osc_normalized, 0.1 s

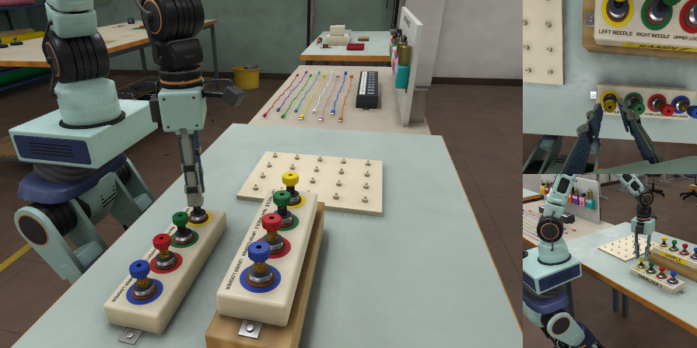R 385 -203 960, 0 0 -100, 34 -94 0, 34. Base. Camera 661 -720 1277, -26 85 -46, 96 27 -3

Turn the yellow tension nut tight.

[-0.008, 0.005, 0.107, -0.001, -0.001, 0.042, 0.50, 0.000, 0.000, 0.000]
